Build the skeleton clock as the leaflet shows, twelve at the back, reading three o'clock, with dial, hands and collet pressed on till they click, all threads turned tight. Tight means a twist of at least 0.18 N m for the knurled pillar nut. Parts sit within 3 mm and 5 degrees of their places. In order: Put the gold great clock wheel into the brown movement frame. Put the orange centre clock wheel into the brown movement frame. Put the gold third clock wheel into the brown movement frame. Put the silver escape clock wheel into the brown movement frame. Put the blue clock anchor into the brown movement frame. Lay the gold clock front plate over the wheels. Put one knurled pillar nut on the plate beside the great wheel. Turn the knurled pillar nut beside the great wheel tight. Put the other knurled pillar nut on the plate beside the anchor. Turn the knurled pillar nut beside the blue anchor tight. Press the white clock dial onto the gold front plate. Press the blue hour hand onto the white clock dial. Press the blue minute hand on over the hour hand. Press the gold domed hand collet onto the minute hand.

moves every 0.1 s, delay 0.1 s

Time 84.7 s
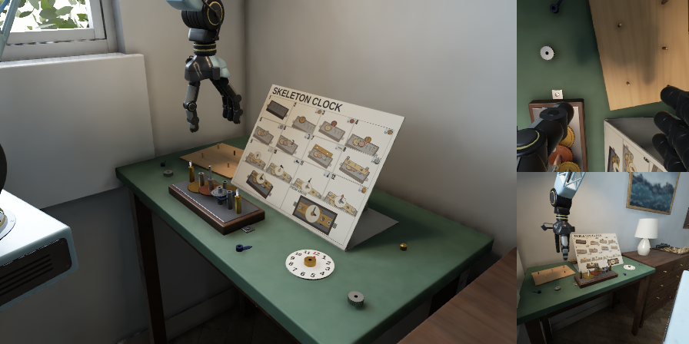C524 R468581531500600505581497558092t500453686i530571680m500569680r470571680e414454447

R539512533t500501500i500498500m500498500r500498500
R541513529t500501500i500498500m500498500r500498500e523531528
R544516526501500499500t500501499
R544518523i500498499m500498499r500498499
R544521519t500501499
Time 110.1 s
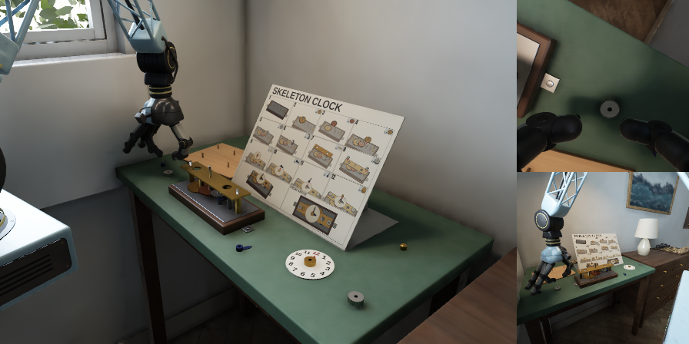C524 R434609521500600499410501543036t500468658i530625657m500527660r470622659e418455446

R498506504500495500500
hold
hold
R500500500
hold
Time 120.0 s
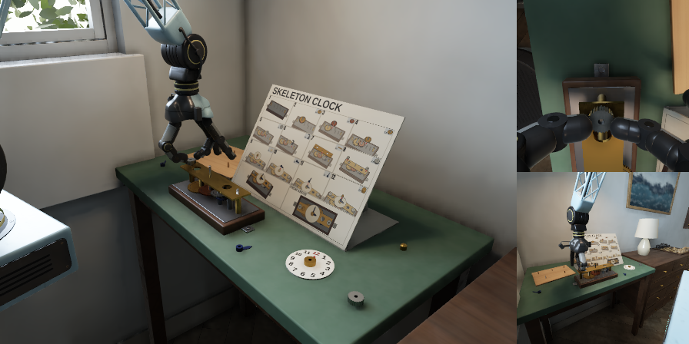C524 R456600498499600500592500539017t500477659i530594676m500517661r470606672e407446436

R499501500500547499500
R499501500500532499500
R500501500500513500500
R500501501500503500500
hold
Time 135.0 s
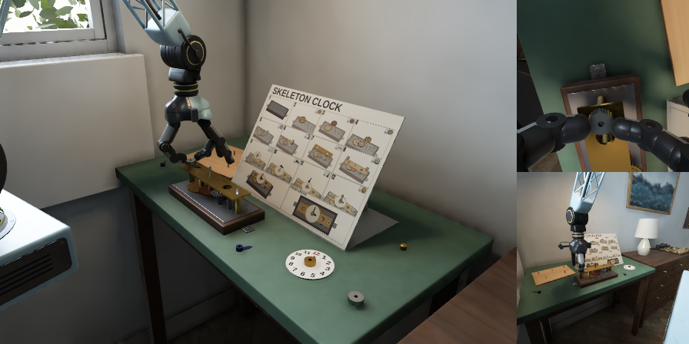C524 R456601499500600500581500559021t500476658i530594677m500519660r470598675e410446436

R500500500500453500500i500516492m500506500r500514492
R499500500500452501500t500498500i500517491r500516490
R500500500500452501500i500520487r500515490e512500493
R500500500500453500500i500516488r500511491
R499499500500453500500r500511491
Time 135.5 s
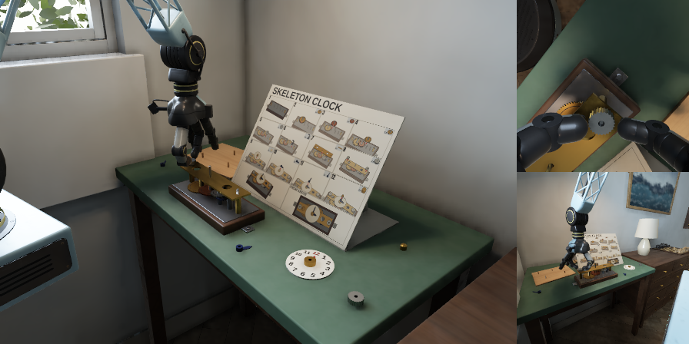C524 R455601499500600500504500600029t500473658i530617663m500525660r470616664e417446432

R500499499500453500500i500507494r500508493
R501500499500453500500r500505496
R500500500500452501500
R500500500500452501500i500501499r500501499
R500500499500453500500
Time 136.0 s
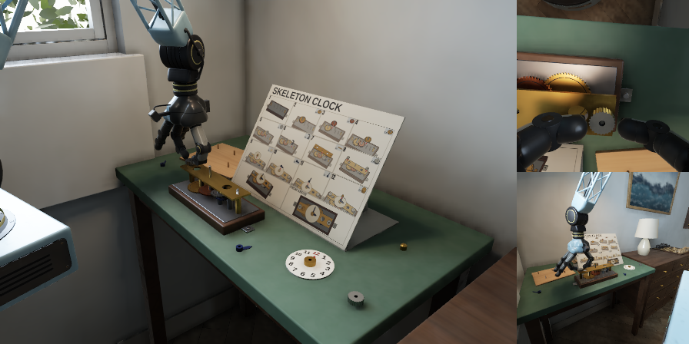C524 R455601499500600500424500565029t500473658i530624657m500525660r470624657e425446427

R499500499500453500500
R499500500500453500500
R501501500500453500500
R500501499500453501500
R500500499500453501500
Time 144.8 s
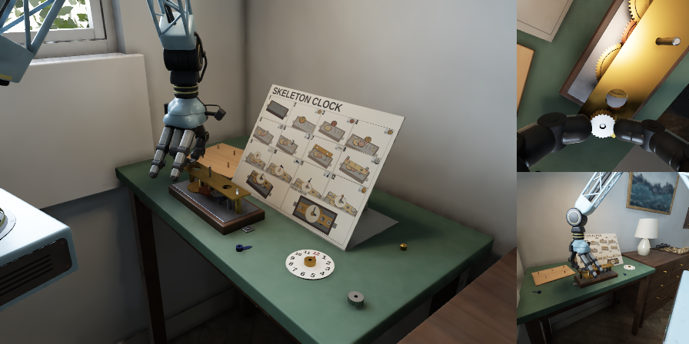C524 R455602498499600500463499407019t500477657i530621660m500520659r470620661e446451417

R500500500500522499500t500515492i500492506m500474486r500492506
R500500500501539499500i500492506m500474485r500492506
R500500501501548499500t500516491i500492505m500473484r500493505
R501500501500550499500i500492505r500494504
R501500501500549500500i500492505r500497502
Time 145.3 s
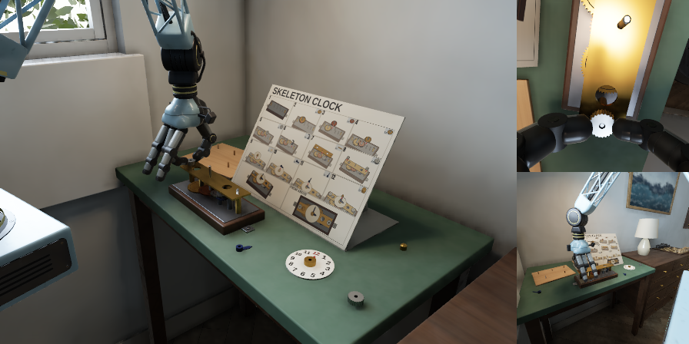C524 R455602498500600500417501444019t500478658i530609669m500519659r470609669e438449421

R501500501500548500500i500492505r500498501
R501500501500548500500i500492504m500473484r500498501
R501500501500548499500
R501501500500548499500i500496502r500497502
R501502500500548500500i500496502r500496502
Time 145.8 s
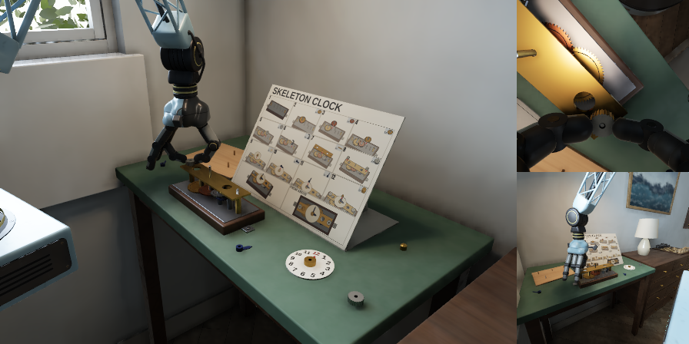C524 R455602499500600500405500531019t500478658i530598675m500519660r470605672e429447426

R502503500500547500500
R502505500500547500500e484501514
R501506500499548500500i500499500r500498501
R501506500499550500500r500497501
R501507500499550500500
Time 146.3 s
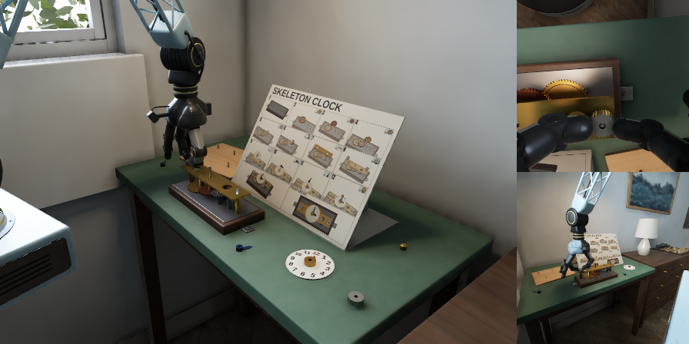C524 R455602499500600500466500594019t500478657i530594677m500519659r470601674e420446431

R501506500500550499500m500473485r500497501
R501506499500550499500r500496501
R501506499500550500500
R501506499499550500500
R501506499499550500500
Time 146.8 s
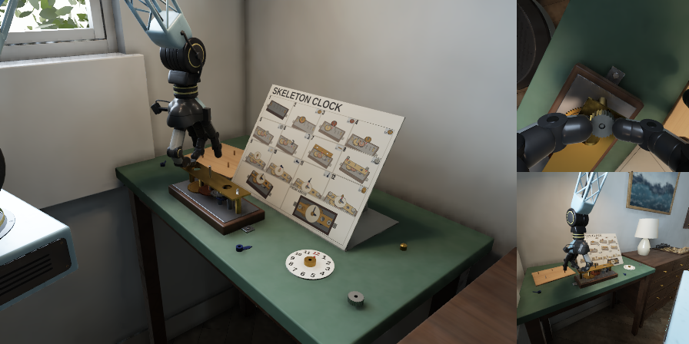C524 R455602499500600501556500583019t500477657i530594676m500519659r470595676e412447436

R501506499499551500500
R501506499500551500500
R500506499500537500500
R500506499499517500500
hold
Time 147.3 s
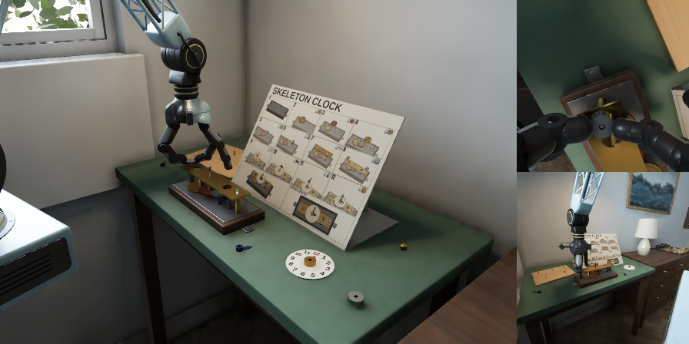C524 R455603499500600501599500517018t500478657i530594676m500519659r470594676e405447439

hold
R500506499500511500500
R500506499500521500500
R500506499500517500500
hold
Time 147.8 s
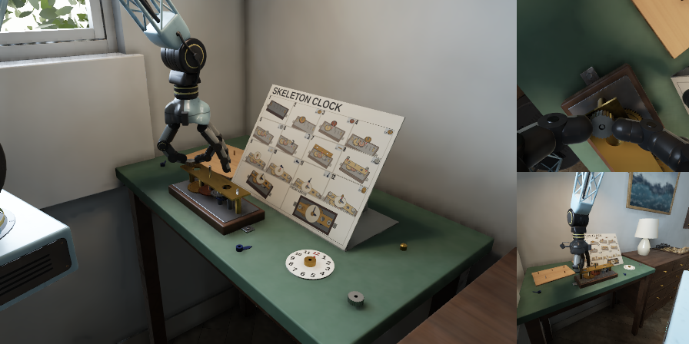C524 R456603499500600501600500498018t500478657i530594676m500519659r470594676e403448440

hold
R500505499499498500500t500512494m500480490
R500505499499493500500t500504498m500492497
R500502499499477500500t500499500m500499500
R500500500499461501500m500501500
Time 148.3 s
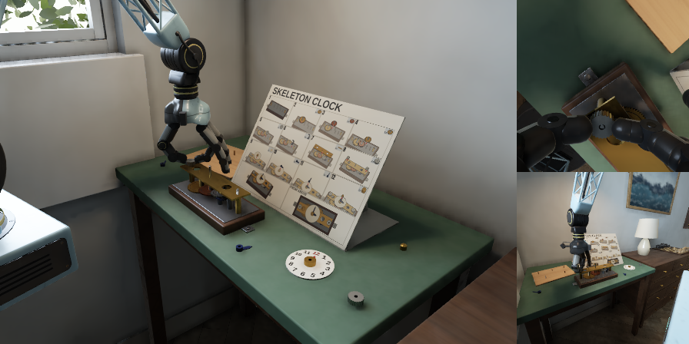C524 R456603499500600501600500504019t500477656i530594676m500519659r470594676e405447439

R500500499500453501500t500499500
R500501500500451500500t500499500m500501500
R500501500500451500500t500497500i500502499m500503500r500502499
R499501500500452501500t500496500m500504500e513499493
R500500499500452501500t500496500
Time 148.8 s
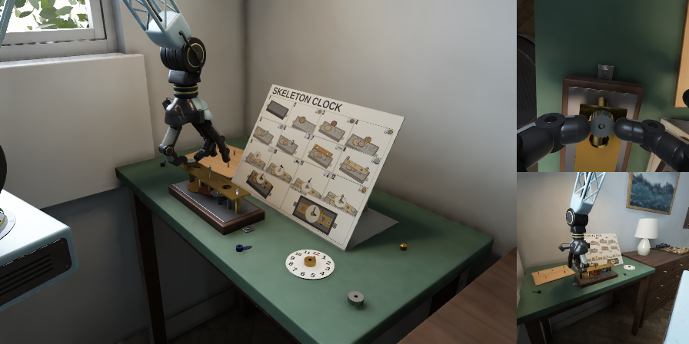C524 R455603499500600500561500579024t500475656i530595676m500522659r470595675e413447435

R500500500500456500500t500499500i500510495r500510495
R500500500500473500500t500500501i500516491r500515492
R500500500500490500500i500517490r500521488
R500500500500499500500i500515490r500517489
Rt500500501i500512491m500501501r500512491
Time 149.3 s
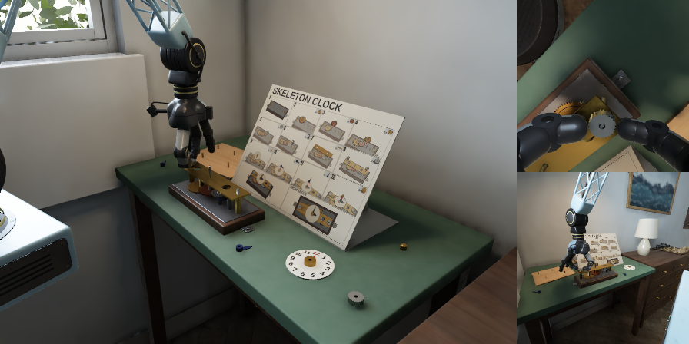C524 R455602499500600500513500599029t500473657i530612667m500524659r470615665e416446433

R500500500i500510492r500506495
Rr500505496
Rt500504500i500504497m500497500
Rt500505500m500495500
Rt500505500m500495500
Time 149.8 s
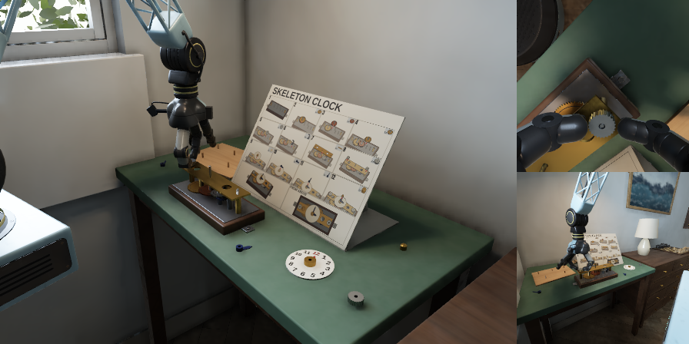C524 R455602499500600500514500599026t500474658i530625657m500524660r470623659e416446433

Rt500501500m500495500
Rt500499499m500499499
Rt500505497i500497502m500489494r500499500
Rt500512493i500494505m500480488r500496503
Rt500516491i500493506m500474484r500493505
R500501500500510500500i500492506m500476486r500494504
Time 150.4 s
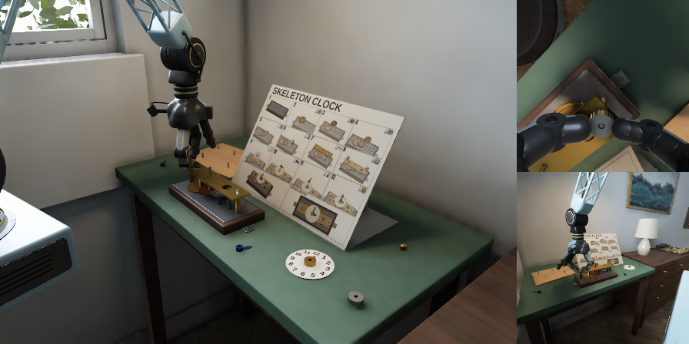C524 R455603499500600500514500599019t500477657i530621660m500519659r470616664e416446433

R500502500500528500500t500517492i500492506m500474485r500496503
R500503500500541500500i500492506r500499501
R499505500500546500500i500492505
R500507500500547499500i500492505r500501499
R500507500500547499500i500492505
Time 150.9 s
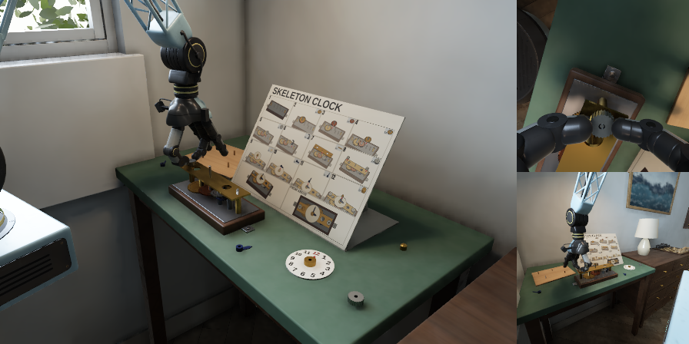C524 R455602499499600500567500574018t500477657i530608670m500519659r470609670e410447436

R500508500500547500500i500492505m500473484r500499500
R500508500500547500500r500496502
R500507498499537500500r500495503
R499507498500519500500i500499500r500494504
R499507498
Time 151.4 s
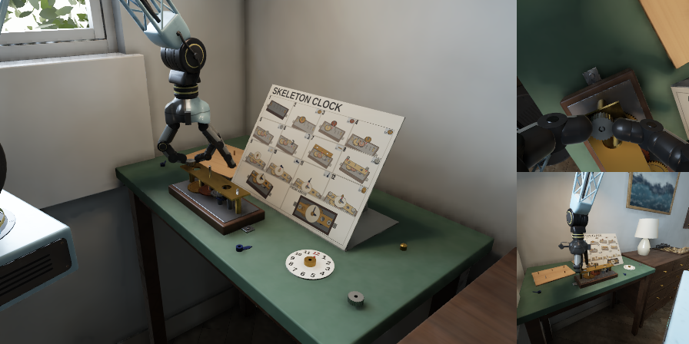C524 R455603499500600500600500510019t500478657i530599675m500519659r470604672e404448440

hold
R499507497499501500500t500516492i500497501r500501499
hold
hold
R500507497500513500500i500498501r500498501
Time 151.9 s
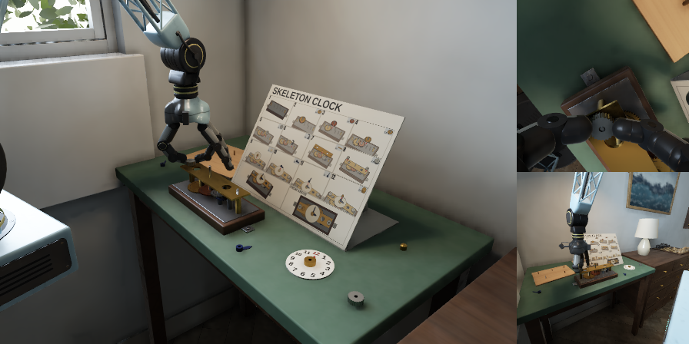C524 R455603499500600500600500509019t500477657i530597675m500519659r470602673e404448440

R499507497500523500500
R499507498500518500500
hold
hold
Rt500512494m500479489r500499500
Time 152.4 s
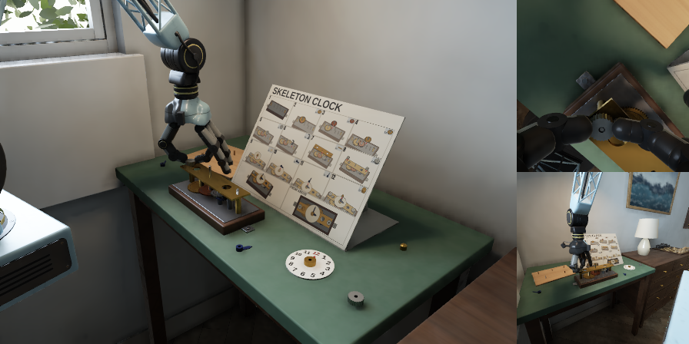C524 R456603499501600501599500487019t500477657i530595676m500519659r470600674e402448441

R499506497t500504498m500492497
R499505497t500499500m500499500r500501500
Rm500501500
hold
Rt500498500m500501500
Rt500496500m500502500
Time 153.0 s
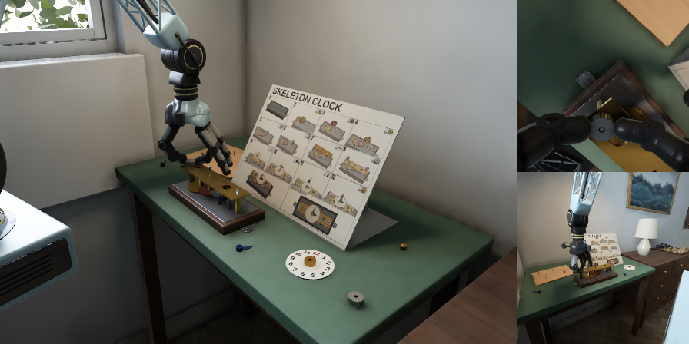C524 R456603499500600501599500487022t500476656i530595676m500521659r470601674e402448442

R499502499t500493501i500510495m500506500r500507495
Rt500493502i500517491m500507501r500511493
Rt500497501i500520488m500505500r500513492
Ri500516489m500501501r500514490
Ri500512491r500511492
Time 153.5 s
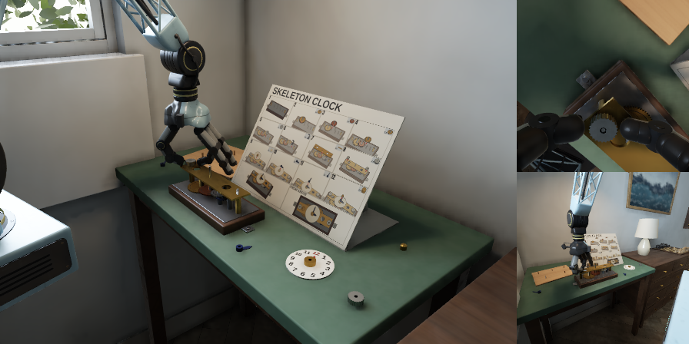C524 R455604499500600501599500486035t500470657i530613666m500528660r470613667e402449442

Ri500508493m500499500r500509493
R500500500t500501501i500505495r500506495
R500498500
R500491500i500503497
R502483498i500503497
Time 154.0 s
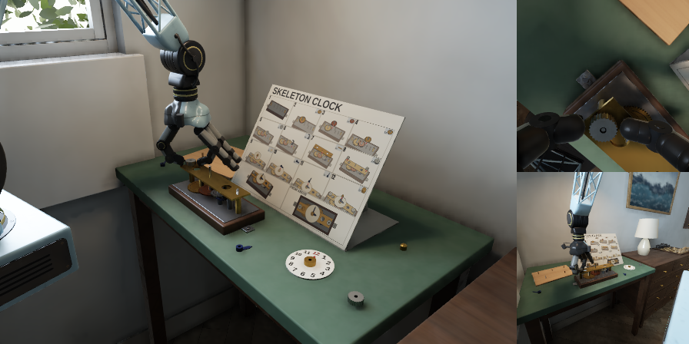C524 R455603499500600500599500486034t500470658i530619662m500527660r470624658e402448441

R512482487i500503497
R523485476i500503497
R529489465i500503497
R530490458
R529493454
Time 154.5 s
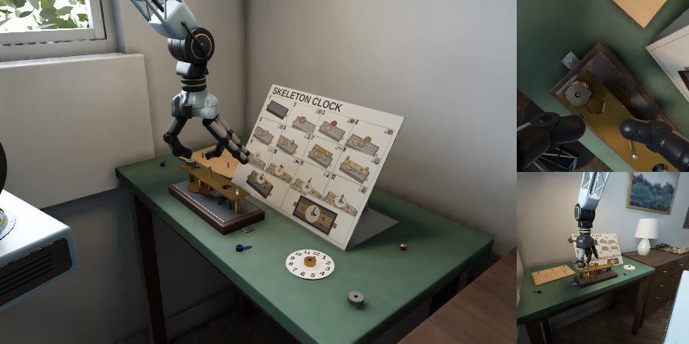C524 R465595487500600501599500487034t500471658i530616664m500527660r470624658e405443430

R529495454e510494484
R529497454499501500500i500506495
R529498454499502500500
R530499453499503500500
R530499454499503500500i500505496
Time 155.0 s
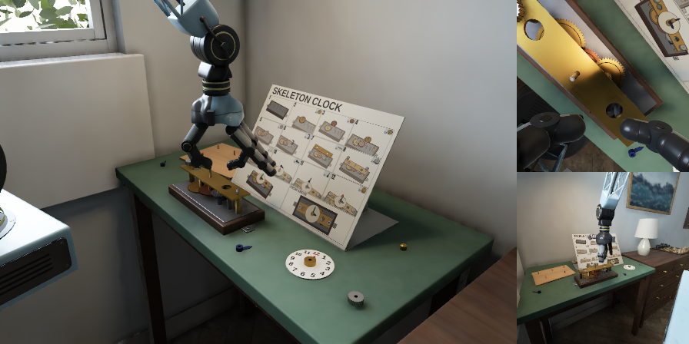C524 R481593462500600501599500485034t500471658i530618663m500527660r470624658e412440422

R530500456500504500500i500505496
R531501456500504500500i500505496
R532502456499504500500i500504496
R532502456499504500500
R533503457500504499500
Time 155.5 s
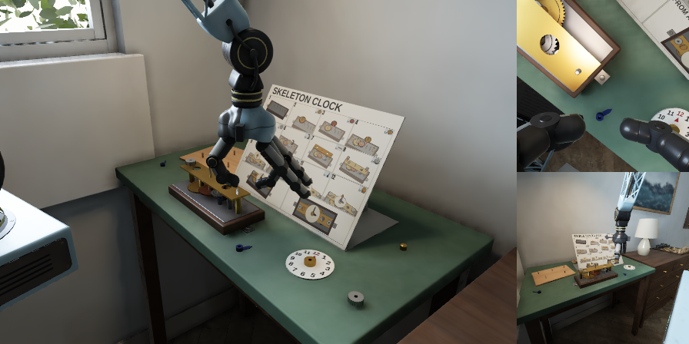C524 R498594438499600500598501478034t500471658i530623658m500527660r470624658e422441417

R534504457500504499500
R534505458499504500500
R535506459499504500500
R536507460500504499500
R537508461500503499500
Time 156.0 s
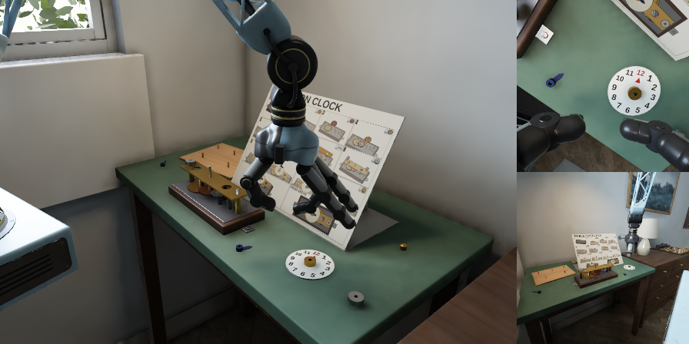C524 R516596415499600500596501471034t500471658i530624657m500527660r470624658e437445414

R538511463500503499500
R538514464499504499500
R536518466499504499500
R534522469500503499500e537523498
R526525476500502499500e532522498
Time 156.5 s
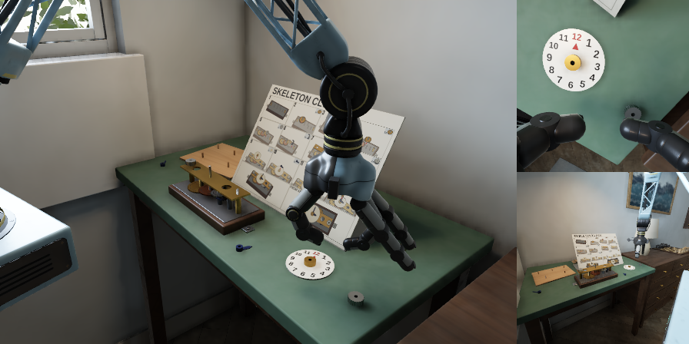C524 R536604396500600500594500465034t500471658i530624657m500527660r470624658e457456412

R517523484500502499500
R508514493500501499500
hold
hold
hold
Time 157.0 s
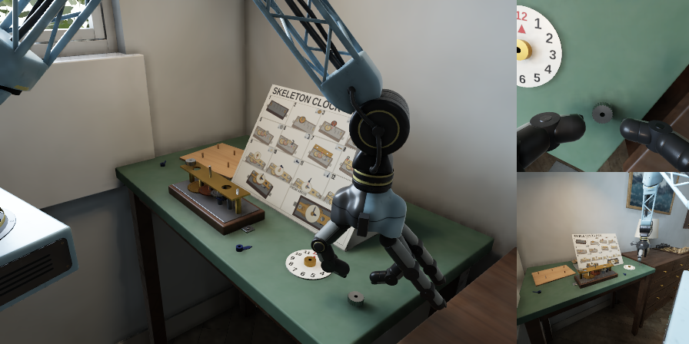C524 R543612390500600500593500463034t500471658i530624657m500527660r470624658e463461411

R499508496
R498516494
R498517495
R499513498
R499511498
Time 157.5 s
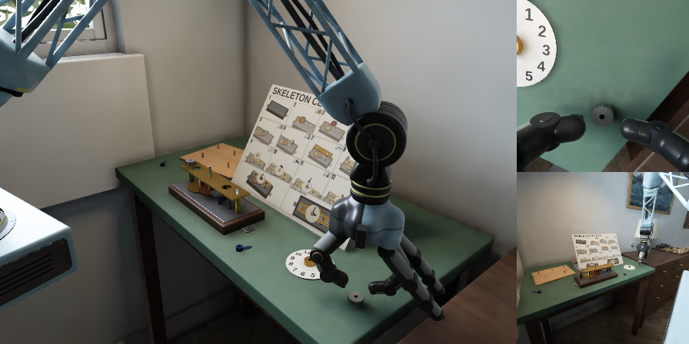C524 R542617388500600500593500463034t500471658i530625657m500527660r470624658e467463410

R500510499
hold
R500501501
hold
hold
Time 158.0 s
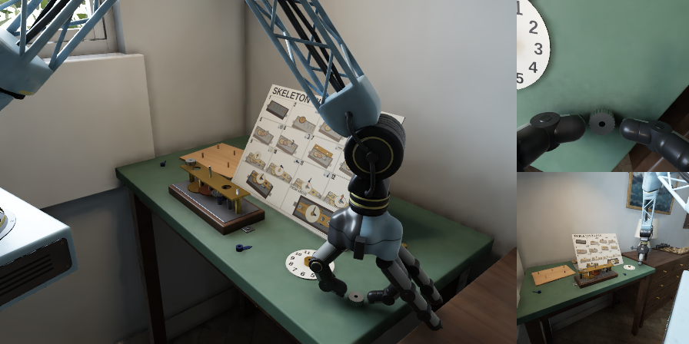C524 R542621388500600500593500463034t500471658i530625657m500527660r470624658e469465410

Rt500503500m500497500
Rt500505500m500495500
hold
Rt500504500m500495500
Rt500503500m500495500
Rm500495500
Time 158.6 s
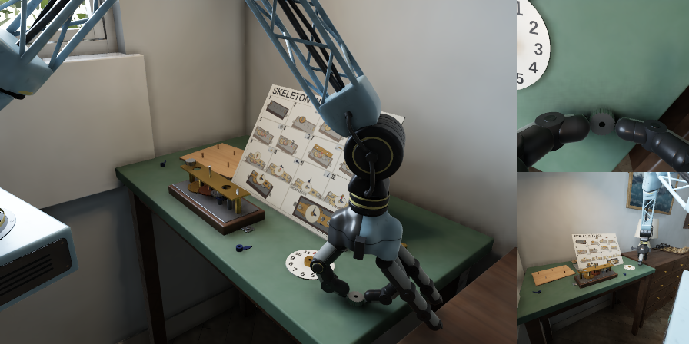C524 R542621388500600500593500463023t500475658i530625657m500521660r470624658e468465410

Rt500503499m500495500
Rt500504499m500500501
Rt500500499m500499499
Rt500502498i500497502m500495497r500499500
Rt500504497i500493506m500490495r500496504
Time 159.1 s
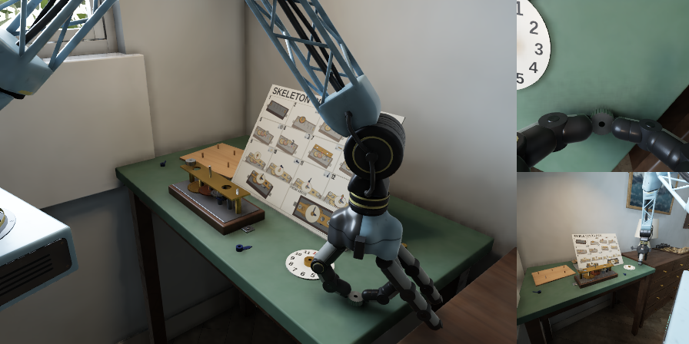C524 R542620388500600500593500463018t500477658i530624657m500518660r470624658e468465410

Rt500506496i500492506m500488494r500492506
R500499500t500507497i500492506r500492506
R500496500i500492506r500492506
R500494500t500508496i500492505r500492505
R500493500i500492505r500492505
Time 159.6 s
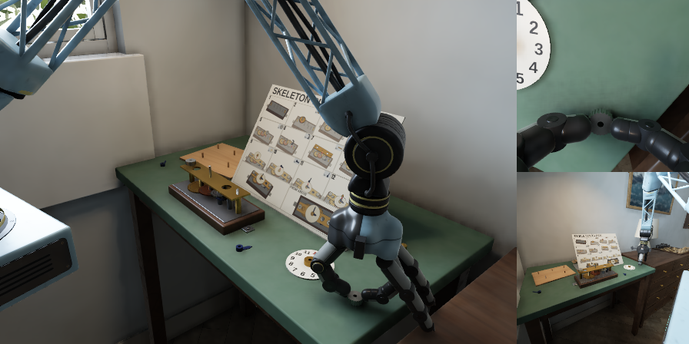C524 R542620388500600500593500463018t500477658i530613666m500517660r470612667e468464410

R500493500i500492505r500493504
R500491500i500493504r500492504
R499488499i500493504r500493504
R500484499i500493504r500494503
R500486500i500494503r500495502
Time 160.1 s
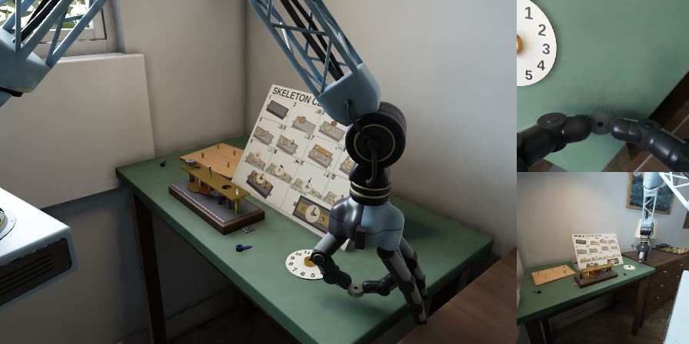C524 R542615388500600500593500463018t500477658i530601673m500517660r470600674e464461410

Ri500494503
Rr500497501
hold
hold
R490493509500494500500
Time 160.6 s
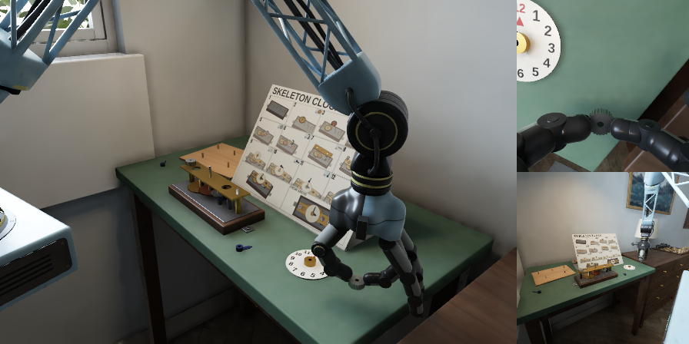C524 R542612388500600500593500463018t500477658i530595676m500517660r470595676e464460410

R480486519500487500500
R472481528500481500500
R469481532500476500500
R468482536500473500500
R467482538500471500500
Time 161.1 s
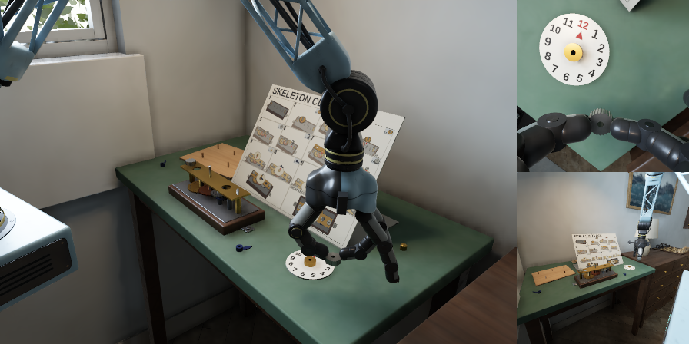C524 R530604401501600500600499494018t500477658i530595676m500517660r470595676e448449409

R469483538499470501500
R471483538499469501500
R472484539500469501500
R473484538500470501500
R474484539500470501500
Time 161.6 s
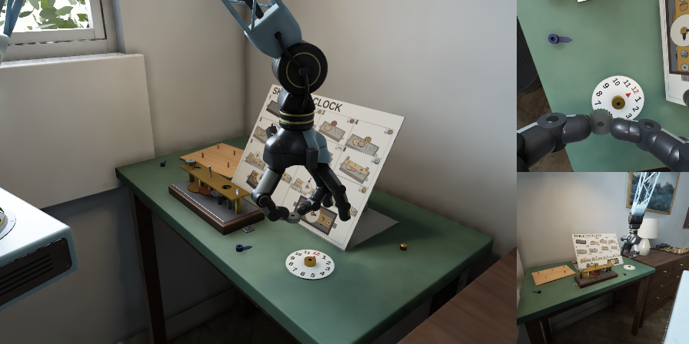C524 R514595421501600500587499549018t500477658i530594676m500517660r470595676e433441407

R475483541500469501500
R473484541500470501500
R472487542501471501500
R471492541501473501500
R471496539500475501500
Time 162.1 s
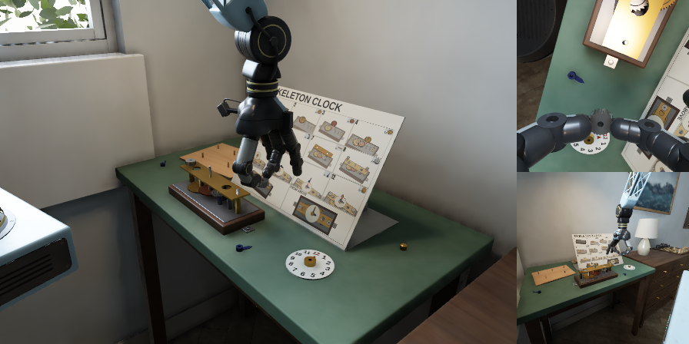C524 R499587444501600500547500588018t500477658i530594676m500517660r470595676e423438406

R473500533500480500500
R478502525500486500500
R488502513501493501500
R496501505
hold
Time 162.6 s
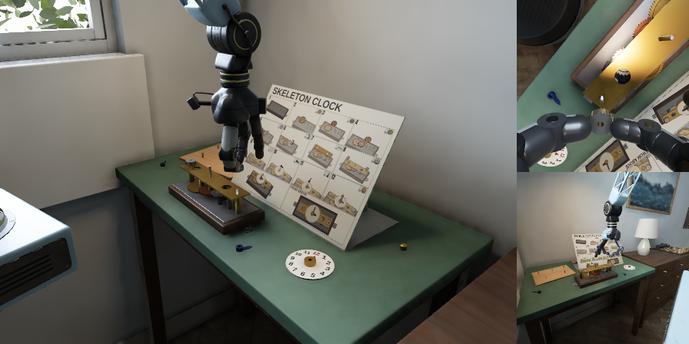C524 R488587457500600500521500598018t500477658i530594676m500517660r470595676e421438408

R500500500500500500500
hold
hold
R501509499
R501518498
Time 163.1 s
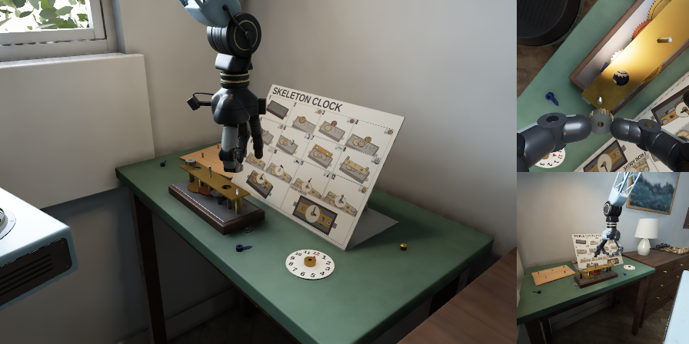C524 R488588457500600500521500598018t500477658i530594676m500517660r470595676e422438408

R501520498
R500516499
R500511499e504504508
R500509500
R500506500
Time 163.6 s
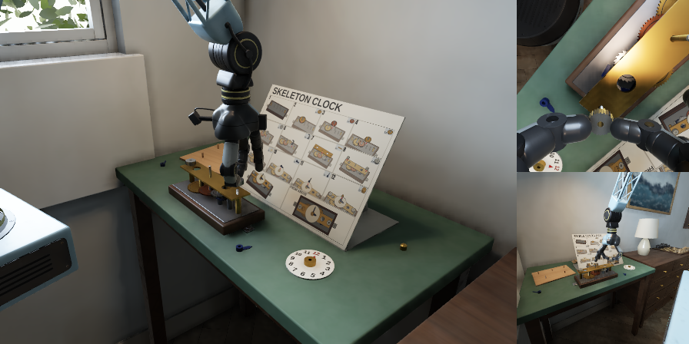C524 R489597456500600500521500598018t500477658i530594676m500517660r470595676e426441413

R500505500
R500505500
R499505500
R499505500
R500504500
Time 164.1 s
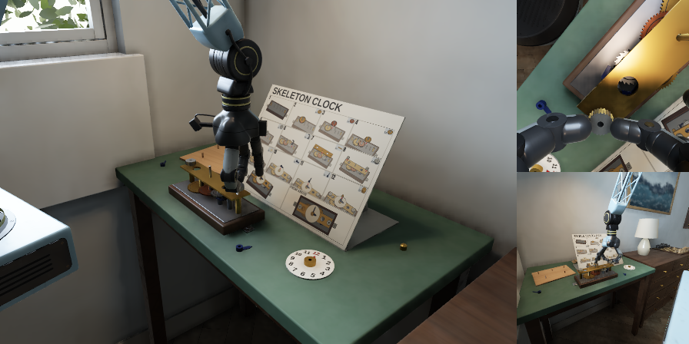C524 R488600456500600500521500598018t500477658i530594676m500517660r470595676e427442414

R500503500
hold
R500500500
hold
R500500500500503500500
